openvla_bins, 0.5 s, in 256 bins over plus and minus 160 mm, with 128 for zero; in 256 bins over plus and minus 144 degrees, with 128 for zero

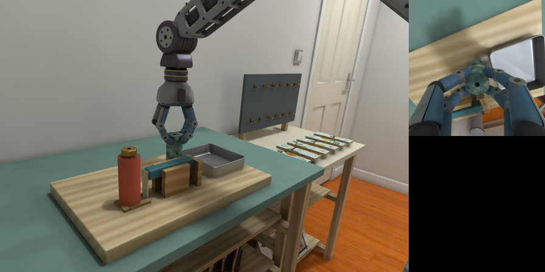R -80 4 737, -6 95 29, 91 -7 41, 19, tips 19 -16 146, 18 18 145, -18 18 146, -18 -17 146. Base. Camera 347, 6 -95 -29

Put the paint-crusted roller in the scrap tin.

130 94 117 128 128 128 8 128 121 132 128 135 135 128 136 135 128 120 135 128 128 128
